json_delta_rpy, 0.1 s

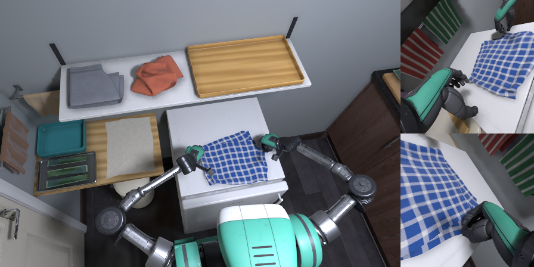R 532 -286 41, 0 -1 -100, 84 55 -1, 6, tips 15 37 124, 21 57 125, 4 57 125, -13 58 122, -27 60 110. L 479 84 157, 1 0 -100, -84 54 -1, 65, tips 15 -7 124, 21 -86 125, 4 -87 125, -12 -87 122, -28 -89 109. Base. Camera 3 213 1360, 45 -13 -88, -19 -98 4

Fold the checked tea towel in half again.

{"right": {"position": {"x": 1.5, "y": -0.6, "z": -3.0}}}
